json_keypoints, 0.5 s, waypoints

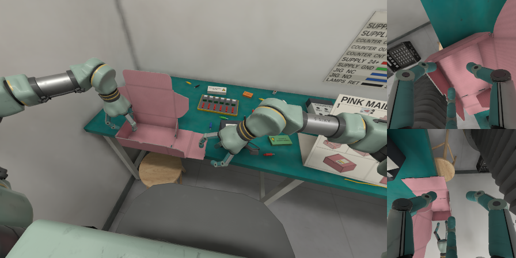R 394 -9 916, 2 55 -83, -81 50 31, 66, tips 0 -41 146, 35 20 147, -35 20 147. L 482 360 905, 5 0 -100, 100 3 5, 67, tips 0 41 147, 36 -21 147, -36 -21 147. Base. Head 9 49. Camera 100 12 1376, 64 10 -76, 15 -99 0
{"right": {"points": [391.7, -75.5, 1016.2, 428.6, -30.9, 902.6, 359.4, 12.2, 929.6], "thumb": [0.0, -41.0, 146.4], "index": [35.4, 20.4, 147.0], "middle": [-35.5, 20.5, 146.5]}, "left": {"points": [475.9, 360.5, 1025.3, 524.9, 361.2, 907.6, 438.5, 358.7, 903.4], "thumb": [0.0, 41.3, 146.5], "index": [35.6, -20.8, 146.8], "middle": [-35.8, -20.5, 146.6]}, "base": [0.0, 0.0, 0.000], "head": [0.151, 0.862]}

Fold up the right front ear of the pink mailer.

{"right": {"points": [423.5, 29.5, 946.4, 466.4, 90.3, 842.8, 394.6, 128.5, 871.4], "thumb": [0.0, -41.0, 146.3], "index": [35.5, 20.5, 146.9], "middle": [-35.4, 20.3, 146.5]}, "left": {"points": [505.9, 320.9, 937.3, 548.9, 317.1, 817.3, 462.6, 324.4, 817.3], "thumb": [0.0, 41.4, 146.5], "index": [35.6, -21.7, 146.7], "middle": [-35.5, -20.4, 146.6]}}
